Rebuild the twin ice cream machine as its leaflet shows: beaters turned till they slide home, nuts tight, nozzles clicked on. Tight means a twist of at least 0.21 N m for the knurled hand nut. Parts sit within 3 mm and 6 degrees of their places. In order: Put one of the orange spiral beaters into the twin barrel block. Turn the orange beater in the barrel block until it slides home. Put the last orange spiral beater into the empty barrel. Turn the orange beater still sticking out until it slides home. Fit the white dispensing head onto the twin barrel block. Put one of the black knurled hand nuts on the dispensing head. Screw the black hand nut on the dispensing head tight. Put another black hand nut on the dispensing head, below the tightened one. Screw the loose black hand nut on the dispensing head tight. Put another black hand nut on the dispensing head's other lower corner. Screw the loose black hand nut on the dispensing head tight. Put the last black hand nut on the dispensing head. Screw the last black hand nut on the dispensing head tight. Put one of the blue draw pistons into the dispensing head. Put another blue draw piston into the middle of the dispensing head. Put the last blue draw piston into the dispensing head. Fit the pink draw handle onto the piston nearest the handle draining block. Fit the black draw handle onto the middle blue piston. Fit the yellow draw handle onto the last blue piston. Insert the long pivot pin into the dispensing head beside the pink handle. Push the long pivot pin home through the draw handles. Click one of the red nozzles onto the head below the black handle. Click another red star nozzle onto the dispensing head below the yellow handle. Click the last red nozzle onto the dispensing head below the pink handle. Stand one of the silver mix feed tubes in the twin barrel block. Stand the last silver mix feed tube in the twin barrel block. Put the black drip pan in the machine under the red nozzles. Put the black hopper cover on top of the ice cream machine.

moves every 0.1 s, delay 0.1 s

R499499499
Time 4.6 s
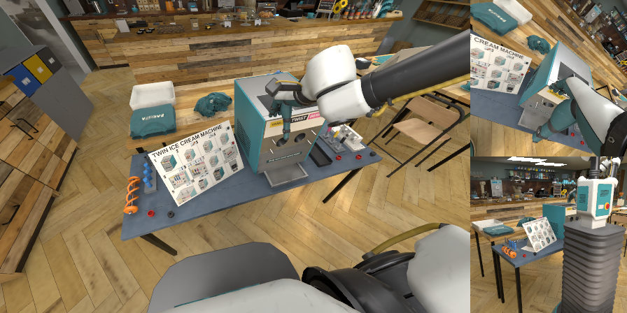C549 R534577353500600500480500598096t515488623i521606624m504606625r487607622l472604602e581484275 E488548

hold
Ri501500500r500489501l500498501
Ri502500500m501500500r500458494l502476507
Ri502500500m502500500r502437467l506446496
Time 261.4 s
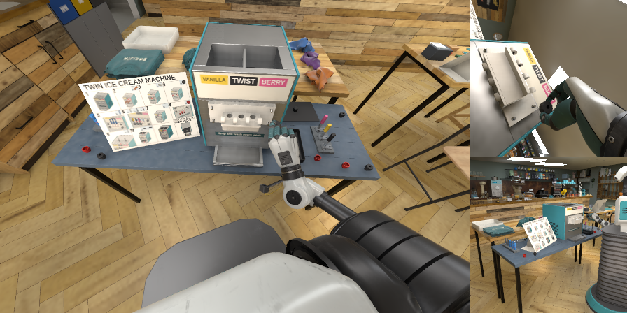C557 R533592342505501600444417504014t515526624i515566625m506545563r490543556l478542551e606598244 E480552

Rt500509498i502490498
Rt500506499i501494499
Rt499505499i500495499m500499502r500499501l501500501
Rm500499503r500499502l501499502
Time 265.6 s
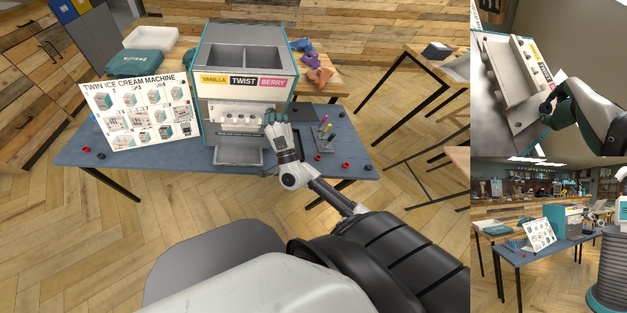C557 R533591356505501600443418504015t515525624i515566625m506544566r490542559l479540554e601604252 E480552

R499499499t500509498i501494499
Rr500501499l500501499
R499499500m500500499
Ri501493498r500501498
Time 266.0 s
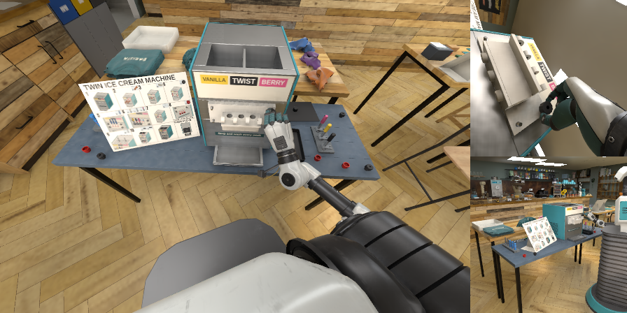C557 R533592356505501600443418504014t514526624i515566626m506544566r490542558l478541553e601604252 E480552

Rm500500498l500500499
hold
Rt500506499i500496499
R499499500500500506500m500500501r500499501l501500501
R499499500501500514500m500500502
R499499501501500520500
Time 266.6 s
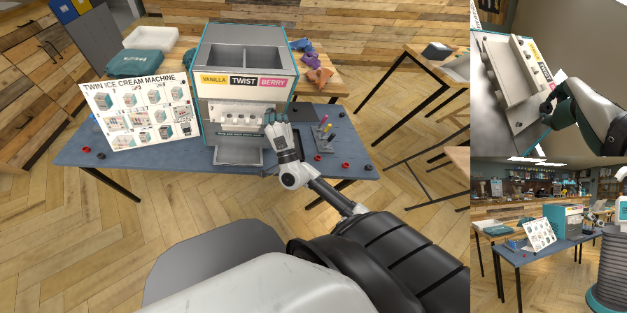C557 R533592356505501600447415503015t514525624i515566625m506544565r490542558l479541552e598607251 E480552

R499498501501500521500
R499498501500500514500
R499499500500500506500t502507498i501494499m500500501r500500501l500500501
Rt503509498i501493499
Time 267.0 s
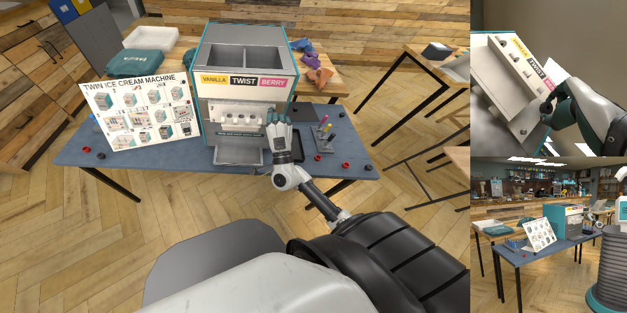C557 R533591357505501600468405503015t513525624i515566625m506544566r490542558l479541553e591613249 E480552

Rt503510498i501492498m500500499r500501499l500500499
Rm500501498r500501498
R499499500500500500500t501505499i500495499m500500499r500500499
Rt500501500i500499500m500500501r500499501l500500501
Rt500498500i500502500
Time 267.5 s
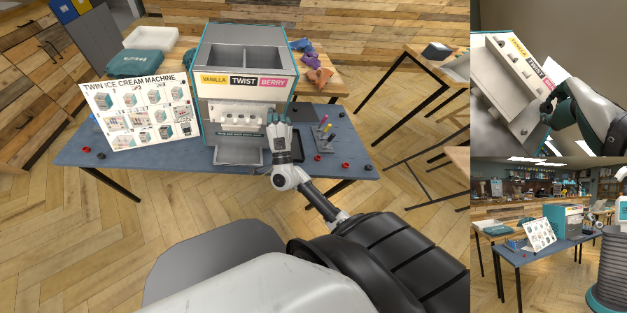C557 R533592357505501600468405502015t513525624i515567625m507544565r490542558l478541553e591614249 E480552

R499499501500500501500t500496500i500504500
R499498501500500502500t500495500i500506500m500500502r500500502l500500501
R499498500501499505500t501496500i500505500m500501503r500498503l500500502
R496499499501499508500t501498500m500500506r500498503
R488501500501499510500r500498503l501498503
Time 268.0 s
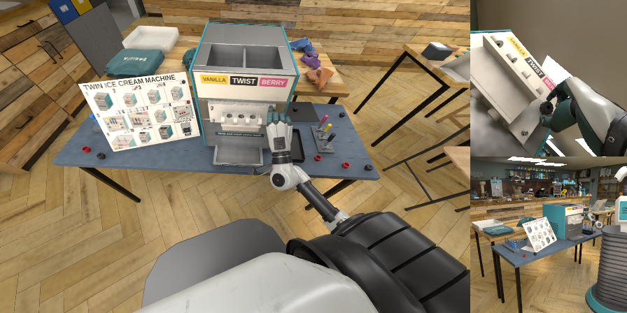C557 R533591357504501600473404502023t514520624i515573625m506545568r490540561l478541555e589615248 E480552

R483505500501500509500t501500500m500499504r500500502l501498503
R489514500r500500502l501499503
R501518499m500500502r500500502l500500502
R514511499500499500500r500500502l500500502
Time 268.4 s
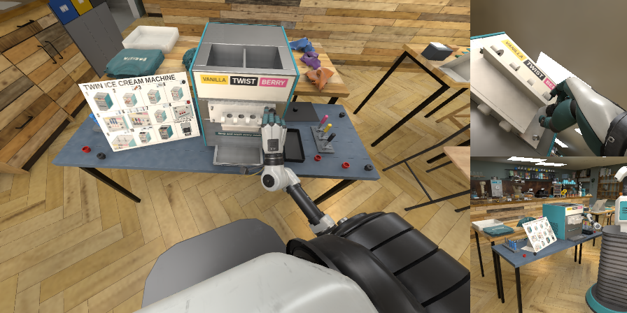C557 R529595357504500600482402501023t515520624i515573625m507544573r490539564l479539558e580621246 E480552

R523501499
R528494499r500501501
R527487499i498492499
R513474500i498487499
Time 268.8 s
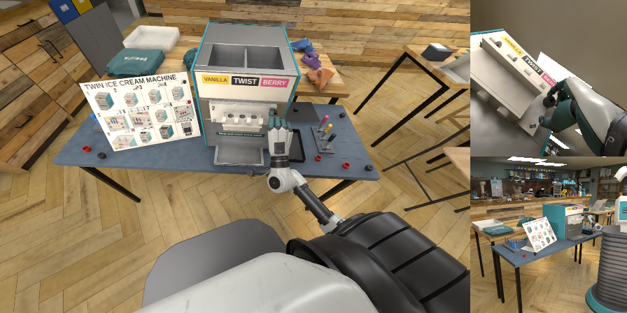C557 R538596357503500600482402500028t515520624i515582626m506544574r490540566l479539560e593613248 E480552

R494467500i499491499
R479478500i499499500
R472494500i500501500
R471502501i501502500
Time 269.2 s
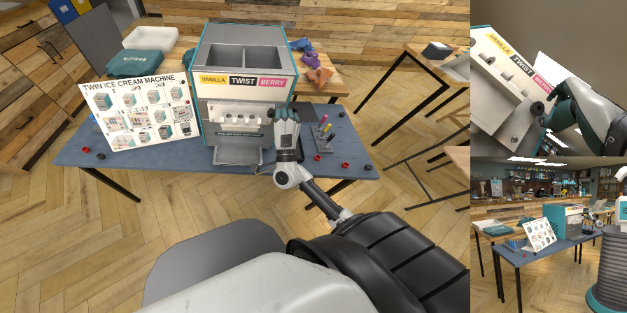C557 R535587357504500600483402501025t510518624i514571625m507544574r491540566l479539560e588616249 E480552

R475509500t508505500
R488523500t509510500
R504531500
R518521499t500502500
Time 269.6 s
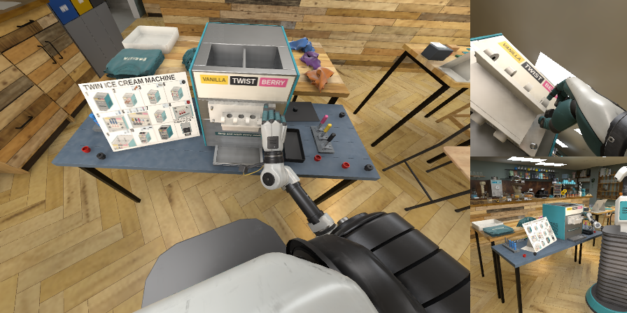C557 R528594357504500600483402501023t516521624i515573625m507544574r491540566l479539560e580621246 E480552

R524504499t498499500
R527494499
R526488499i498492500
R513475500i498487499
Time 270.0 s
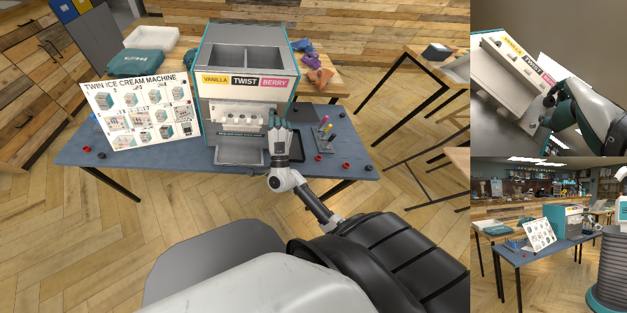C557 R538595357503499600482402500027t515521624i516582626m507544574r491540566l479539560e593613248 E480552

R494467500i499491499
R479477500i499499500
R472494500i500502500
R471503500
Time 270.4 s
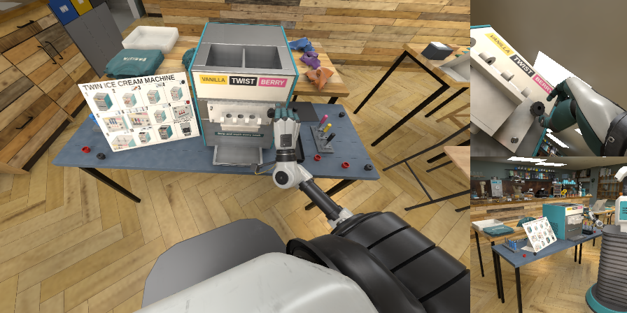C557 R535587357504500600483402501025t510518624i515572625m507544574r491540566l479539560e587616249 E480552

R475509500t508506500i500501500
R488522500t509510500
R504531500t504506500
R518521499t500501500
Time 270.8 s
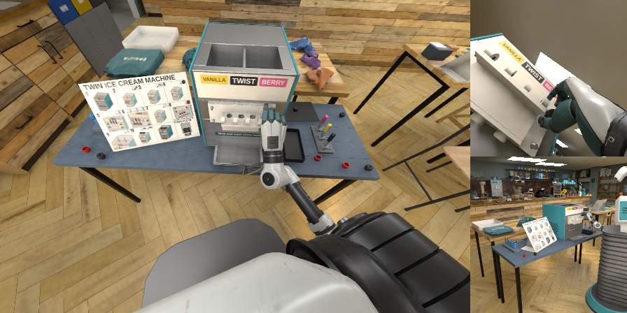C557 R528594357504500600483402501023t517521624i515573625m507544574r491540566l479539560e580621246 E480552

R524504499t498499500
R528494499
R526488499i499492499
R513475500i499487499
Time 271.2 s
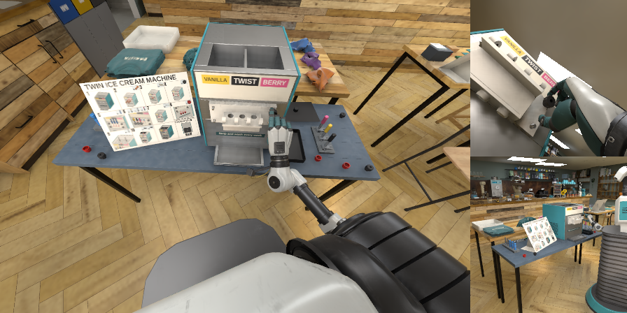C557 R538596357503499600482402500027t515521624i515582626m507544574r491540566l479539560e593613248 E480552

R494467500
R479477500i500499500
R472494500i500502500
R471503500
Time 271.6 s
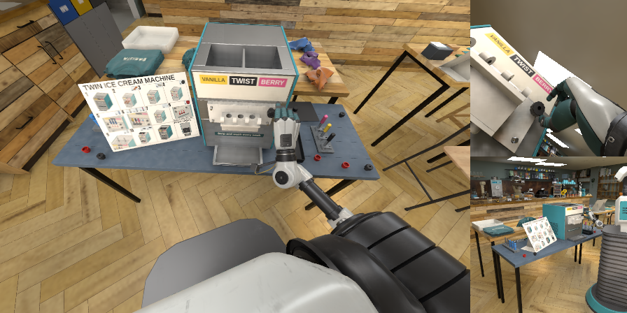C557 R535587357504500600483402501025t510518624i515571625m507544574r491540566l479539560e587616249 E480552

R475509500t508505500
R488522500t509510500
R504531500
R518521499t500501500
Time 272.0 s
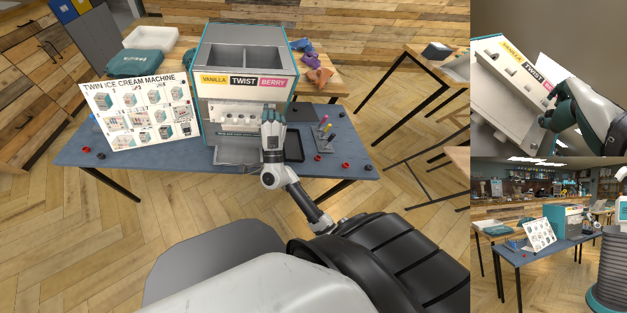C557 R528594357504500600483402501023t516521624i515573625m507544574r491540566l479539560e580621247 E480552

R524504499
R527494499
R526488500t499499500i498492500
R513475500i498487500
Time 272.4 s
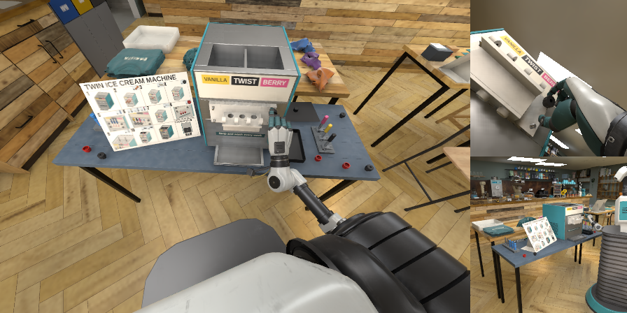C557 R538595357503499600482402500027t516521624i515582626m507544574r491540566l479539560e593613249 E480552

R494467500
R479478500i500499500
R473494500
R471502500i500502500
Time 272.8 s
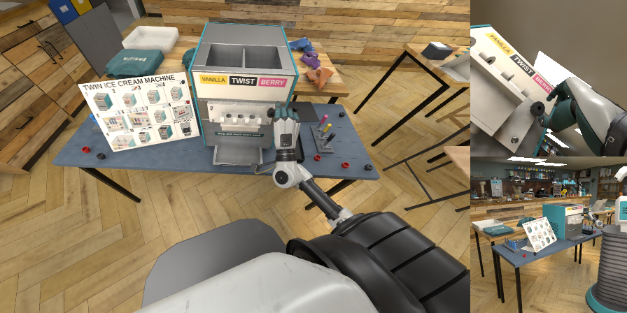C557 R535587357504500600483402501025t510518624i515572626m507544574r491540566l479539560e587616249 E480552

R473502500t507506500
R483500500t508510500
Rt505509500
R500500500t500502500
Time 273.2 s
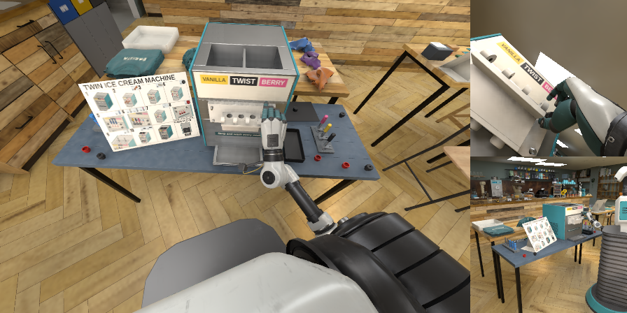C557 R527588357504500600483402500023t516521624i515573626m507544574r491540566l479539560e579621248 E480552

Rt499499500
Rt498498500
hold
R499499499
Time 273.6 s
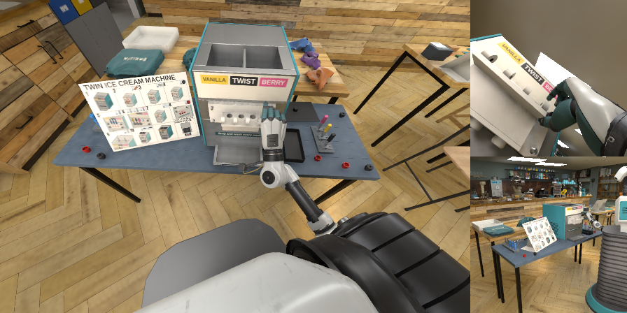C557 R527589358503500600483402500023t515521624i515573626m507544574r491540566l479539560e579621248 E480552

hold
R500499499
hold
R499499499
hold
R499500499
R502513499
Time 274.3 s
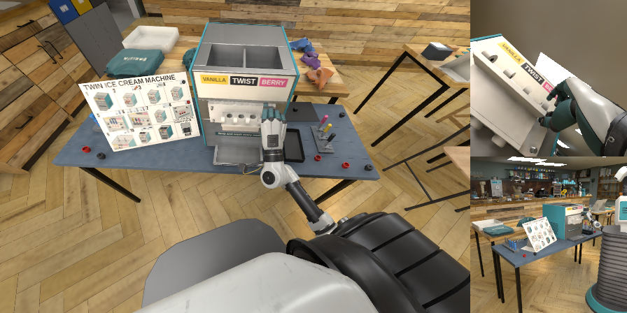C557 R527589357503500600483402500023t515521624i515573626m507544574r491540566l479539560e580621248 E480552

R506529499
R513527499
R520511499
R525497499
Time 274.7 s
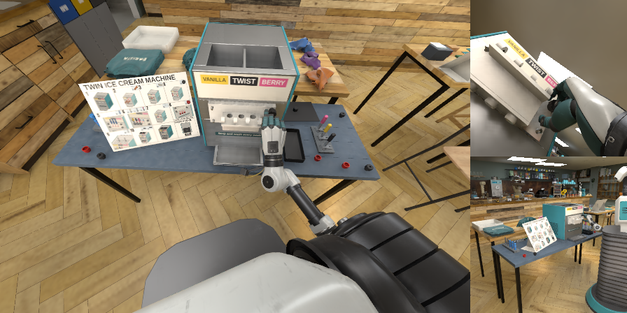C557 R531597357503500600482402500024t515521624i516575626m507544574r491540566l479539560e584619247 E480552

R529492499i499495499
R521482500i499488499
R504468500i499487498
R485469500i499496499
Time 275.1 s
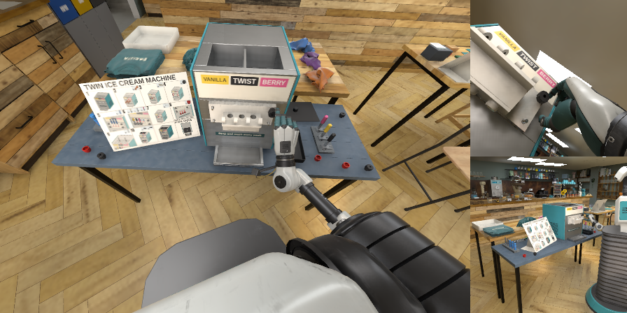C557 R539593357503500600483402500023t515520624i516573625m507544574r491540566l479539560e594611250 E480552

R474485500i499501500
R471500501
R472504501
R482515500t509508500
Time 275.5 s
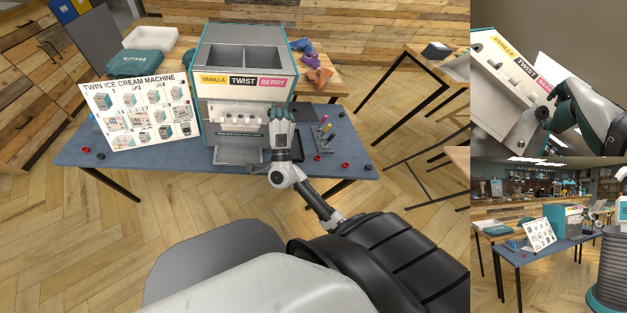C557 R531588357504500600482402501030t509513624i515573625m507544574r491540566l479539560e582620248 E480552

R496529499t507510499
R512529499t502503500
R521512499t499500500
R526498499t498498500
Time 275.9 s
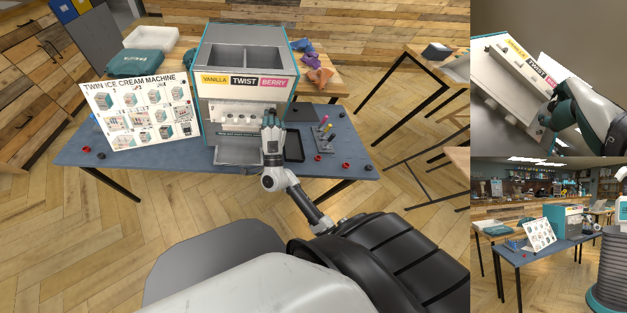C557 R531597357503500600482402500023t517522624i516575625m507544574r491540566l479539560e584619247 E480552

R530492500i499496500
R521482500i498489499
R503468500i500488499
R485470500i500496499
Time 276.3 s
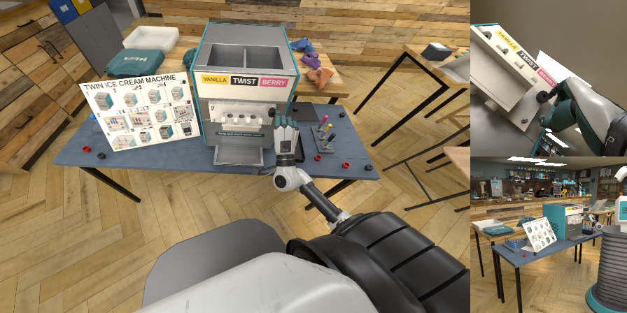C557 R539592357503500600483402500023t515520624i515574625m507544574r491540566l479539560e594611250 E480552

R475486500i500501500
R472500500
R471505500
R481515500t508508500
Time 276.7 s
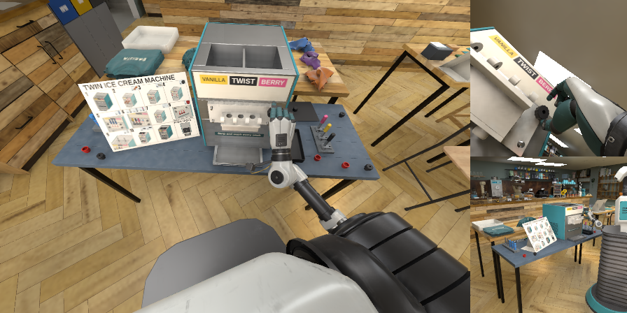C557 R531588357504500600482402501031t509513624i515573625m507544574r491540566l479539560e582620248 E480552

R496529500t507510500
R512528499t502503500
R522512499t499500500
R526498499
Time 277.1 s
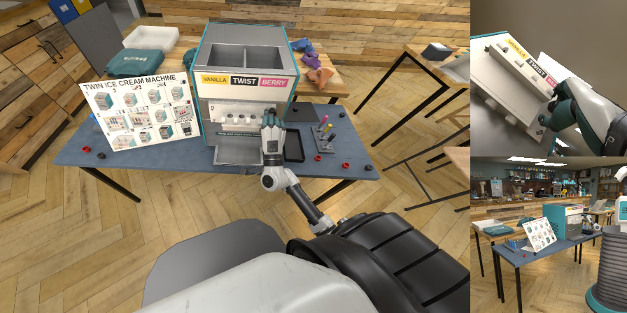C557 R531597357503500600482402500023t517522624i516575625m507544574r491540566l479539560e584619247 E480552

R529492499t499499500i499496500
R522481500i497489499
R506469500i499487499
R486471500i499495499
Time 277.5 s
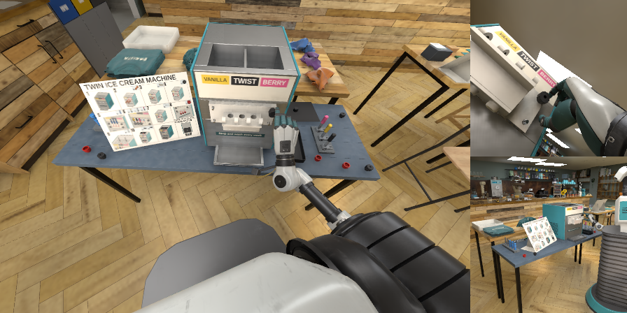C557 R539592358503500600482402500023t515521624i515573625m507544574r491540566l479539560e594611250 E480552

R474486500i500501500
R471499500
R471504500
R480517500t513504501
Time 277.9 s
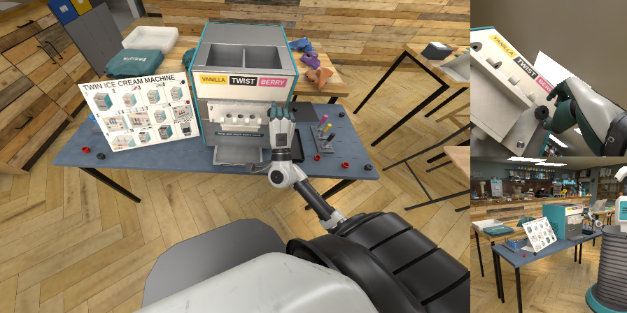C557 R531588358504500600483402501027t501516623i515573625m507544574r491540566l479539560e582619249 E480552

R492530499t519508501
R510527500t507505500
R522513500t500501500
R527498499t498499500
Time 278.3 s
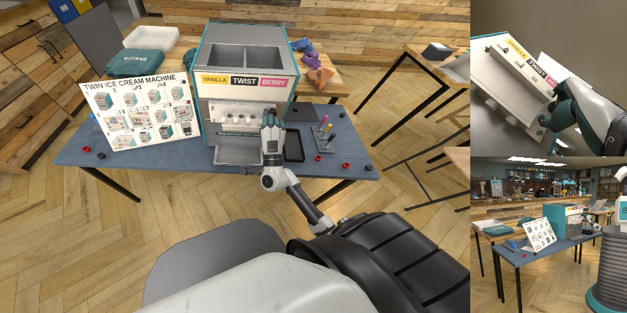C557 R531597358503500600482402500022t518522624i516574625m507544574r491540566l479539560e584619247 E480552

R530492499
R524478499t499499500
R514466500i492491499
R492472500i497494499
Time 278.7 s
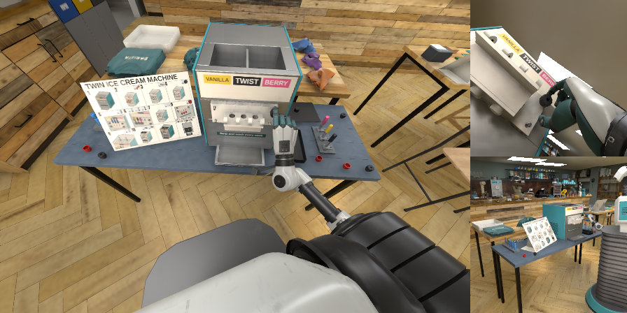C557 R539592357503500600482402500024t516520624i516575625m507544574r491540566l479539560e595611250 E480552

R476486500i499499500
R468499500
R469503500
R481507499t510506501
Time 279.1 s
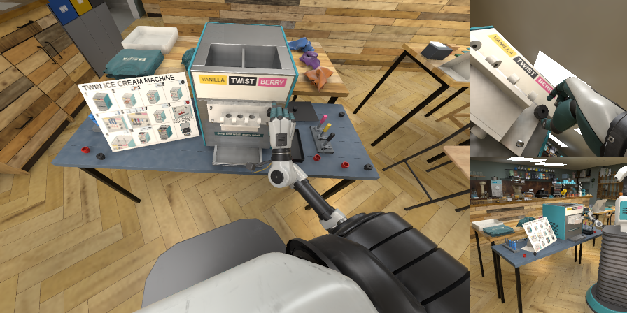C557 R531588358504500600482402501030t505513624i515573625m507544574r491540566l479539560e582620249 E480552

R497510498t510510500
R512510499t503505500
R517503499500500499500t500501500
R513498499499500487500t498499500
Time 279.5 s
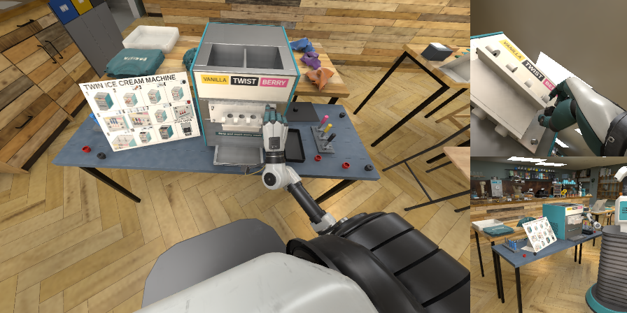C557 R531592358504500600483402500021t517522624i515573625m507544574r491540566l479539560e585618248 E480552

R505498499499500471500
R499498499499500467500
R498498499499500473500
R498498499499500484500
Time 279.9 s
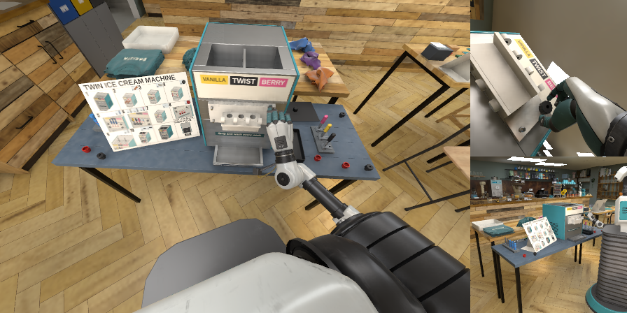C557 R533592357504500600451413502023t515521624i515573625m507544574r491540566l479539560e600605253 E480552

hold
R499499500
hold
hold
hold
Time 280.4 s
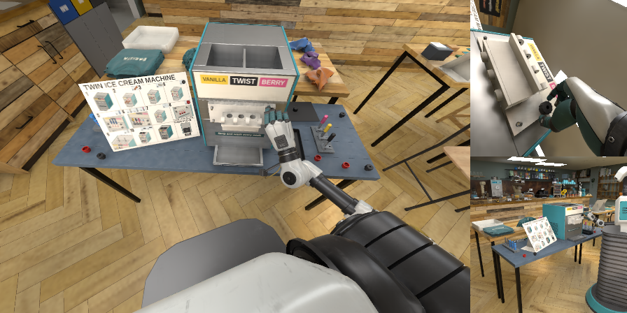C557 R533591357503500600443418502023t515521624i515573625m507544574r491540566l479539560e602603254 E480552

Rt500503500i501496500
Rt500505500i501495500
Ri500495500
Rt500504500i500495500
Rt500499500i500495500
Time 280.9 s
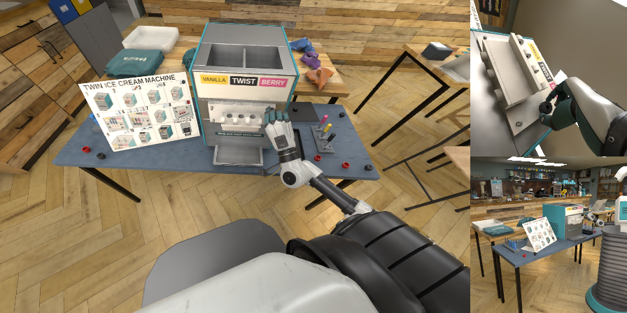C557 R533591357503500600443418502016t515525625i515567625m507544574r491540566l479539560e602603254 E480552

Ri500495500
Rt500509498i501492498m500500499r500500499l500500499
Rt502521494i503481493m500500497r500500497l500500498
Rt503531489i505472488l501500497
R499499499501500505500t503530489i505472488m500500497r500500497
R499499499501500512500t503530489i505471488m500500497r500500497l501501497
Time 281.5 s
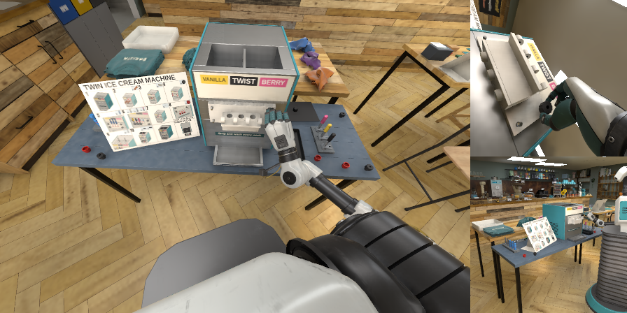C557 R533591357503500600443418502012t515527624i515564625m507544571r491540563l479539557e602603253 E480552

R499498499501500517500t504530489m500500497
R500498499501500518500m500500497r499500497l500500498
R499498499501500518500t507530489m500500497r499500497l500500498
R499499499500500518500
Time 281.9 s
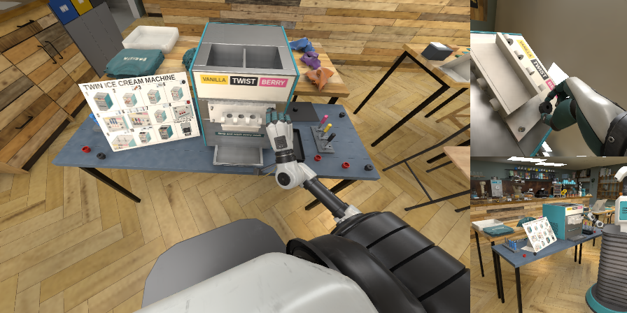C557 R533591357503499600463407501012t512527624i519564625m507544568r490540560l479540555e593612250 E480552

R499499499500500518500t509530489m500500497r500501498l500501498
R500498499501500517500t511530489m500500497r500501498l500501498
R500498499501501514500t514530489
R500499499500501510500
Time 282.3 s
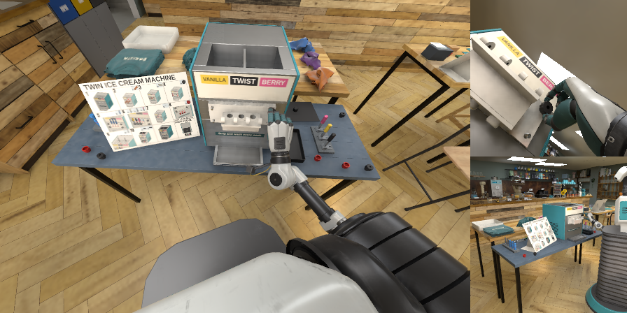C557 R533591357503500600485401500011t508527623i520563625m507544564r490541557l479541552e585618248 E480552

R500498499500500508500t516531488m500501499r500501499l500501499
R501498499500500507500
R501498499500500506500t517531488r500502499
R499498499500500500500
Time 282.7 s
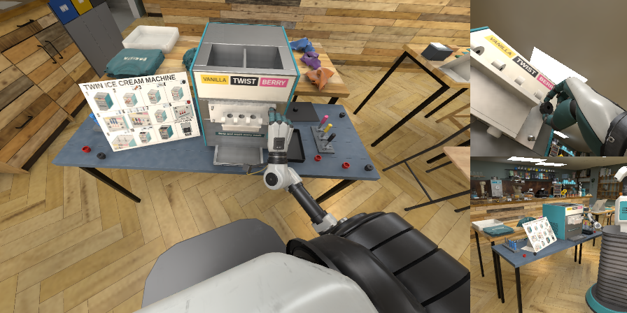C557 R533591357504500600495400500012t509527624i520563625m507545563r490542556l478542551e582620247 E480552

Rt518532488
hold
hold
hold
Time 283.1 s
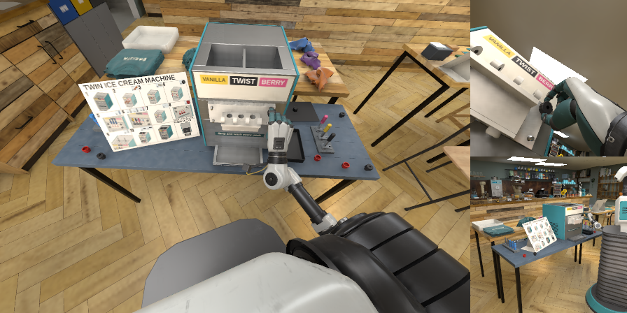C557 R533591357503500600494400500013t512526624i519563625m507545563r490543556l478542551e582620247 E480552

Rt515531488
R499499500t508515496i499486495
Rt499500500i500501500
Rt500498500i501502500
R499499499t501496500i501504500
Rt503492500i500509500m500499503r500499502l500499502
R499499497t503493500i497510500m500499506r500499504l500499503
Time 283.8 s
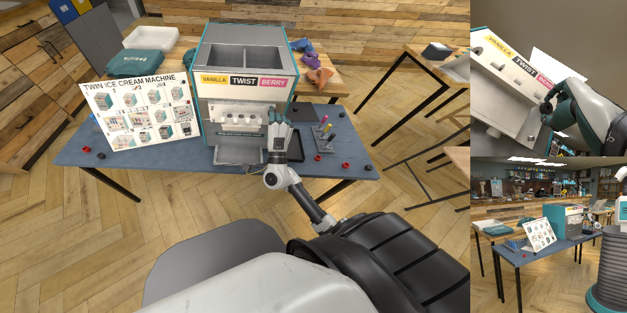C557 R533591357503500600494400500020t512522624i520569626m507545563r490542556l478542551e582620247 E480552

R499498493t502497500i496505500r500497505l501498506
R499498486t502500500m500500506r500499506l500499504
R498499477i498499500m500500505l500500503
R499499471t501501500i499500500m500499505r500501503l500500502
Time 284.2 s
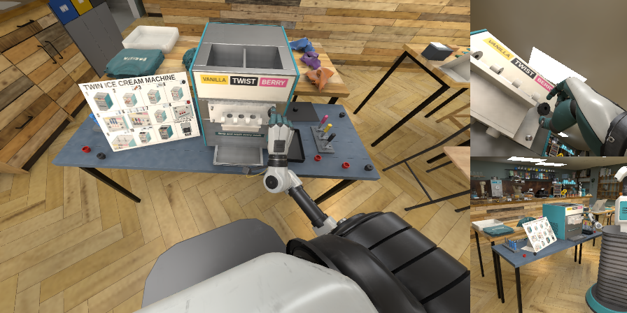C557 R533591352503500600494400500025t515519624i516574626m507544571r490540563l478540557e583619243 E480552

R504500472500502502500r500500502
R511502477499504504500r500500502
R525507490497510508500l501500501
R539511502495514512500r500500501
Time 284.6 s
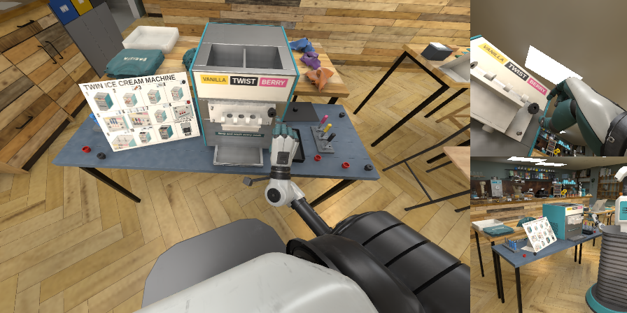C557 R538593344509502600500400502024t515519624i515574626m507543574r490541565l478540558e585617235 E480552

R551515510494519516500
R556517512494521518500l500499501
R559519512493523519500
R560520511493524520500
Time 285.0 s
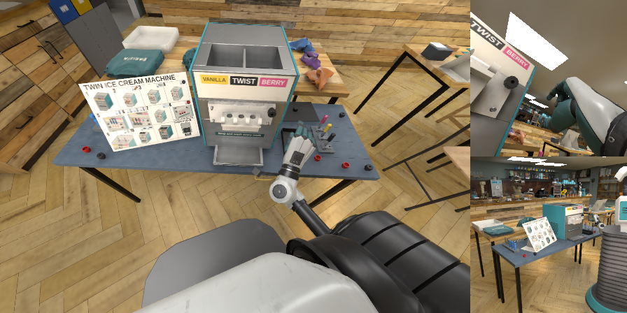C557 R561600347533516593525403508024t515519624i515574626m507543574r490541566l479539559e584617236 E480552

R559520510493525520500
R559520510493525520500
R558520510492525519500
R558520510492526519500
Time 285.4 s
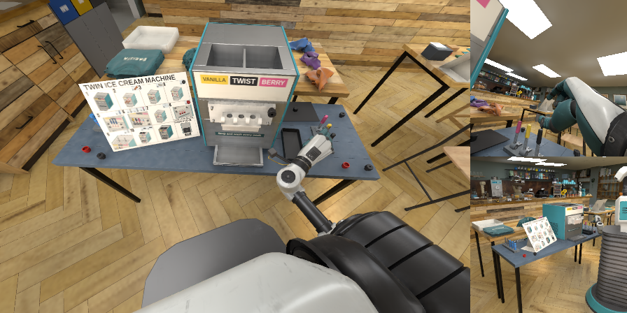C557 R585610351553536576552414504024t515519624i515574626m507543574r490541566l479539560e586617244 E480552

R556520509492526519500
R554519508492526519500
R553518507491526519500
R551516505491525519500
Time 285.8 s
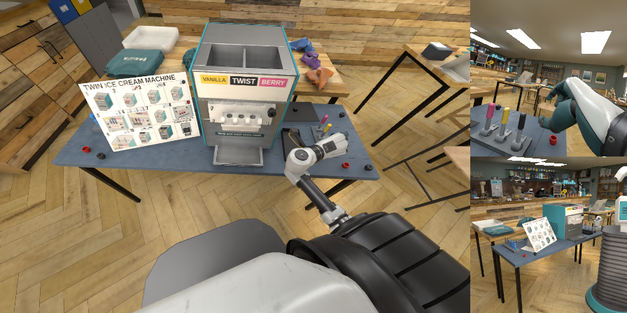C557 R608619353563559551572431492024t515519624i515574626m507543574r490541566l479539560e589614257 E480552

R550515504491525520500
R550514502491525520500
R549513500491524520500
R549512498491524521500
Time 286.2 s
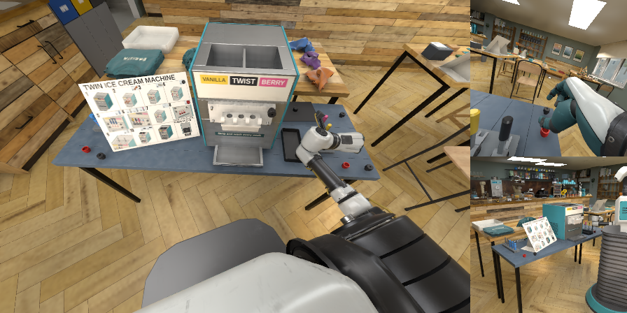C557 R627627353556580522582450474024t515519624i515574626m507543574r490541566l479539560e595606270 E480552

R549511495492523523500
R547510492494522523500
R546508488496521524500
R544507485499520524500
